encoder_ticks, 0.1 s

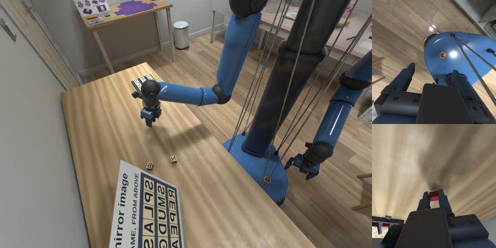R joints 46 2 114 -9 -105 -145, 327 -523 822, 2 -24 -97, 100 9 0, 25. L joints -5 -40 100 0 -60 1, 134 211 576, 0 0 -100, -8 -100 0, 94. Torso joints 627. Base. Camera 703 -89 1448, -54 -33 -77, -46 88 -6
2574,2070,3350,1944,853,401,25,1988,1596,3185,2047,1361,2054,94,627,0,0,2048

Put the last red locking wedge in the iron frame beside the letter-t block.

2599,2084,3397,1945,798,392,15,1988,1596,3185,2047,1361,2055,94,627,0,0,2048
